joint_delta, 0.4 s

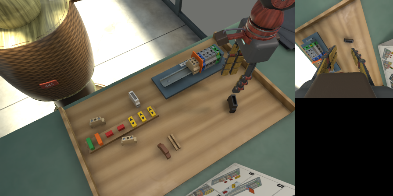R joints -51 39 23 65 0 53 -26, 483 560 139, 0 -1 -100, 98 -21 0, 52. Torso joints 261. Camera 738 235 644, -48 12 -87, 33 94 -5

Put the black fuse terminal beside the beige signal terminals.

R513576487438505496567500
